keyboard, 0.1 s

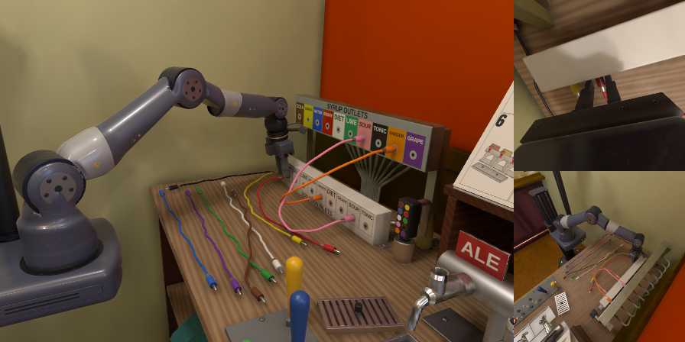R 91 402 1164, 16 98 8, 40 1 -92, 23. Base. Camera 1335, 0 32 95, 100 0 0

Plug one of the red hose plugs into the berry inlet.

> d1 w1 z4
